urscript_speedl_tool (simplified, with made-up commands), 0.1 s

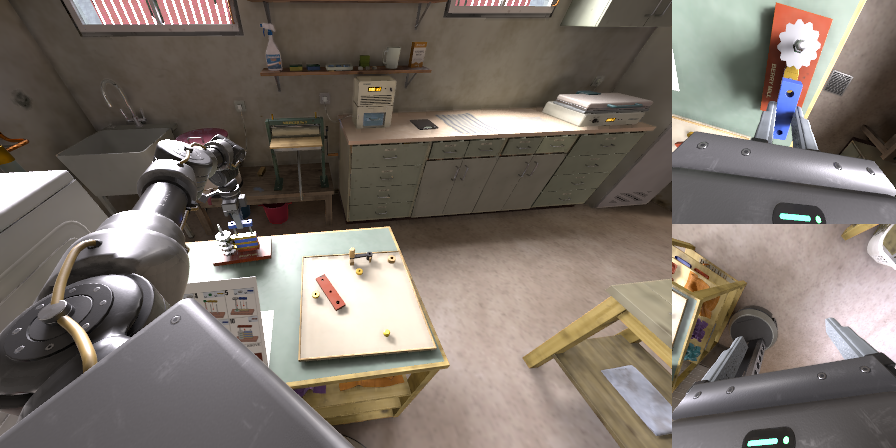R 612 342 -26, 0 100 0, 82 0 -57, 110. L -363 579 661, 1 100 -5, -19 5 98, 22. Base. Head 35 41. Camera 1545, 0 66 75, 100 0 0

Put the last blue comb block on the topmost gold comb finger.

right: speedl(in_tool([0.000, 0.000, 0.000, 0.00, 0.00, 0.00]), a=5)
right: rq_move(0)
left: speedl(in_tool([0.000, 0.002, 0.016, 0.00, 0.00, 0.00]), a=5)
left: rq_move(254)
set_base([0.000, 0.000, 0.00])
set_head([0.00, 0.00])
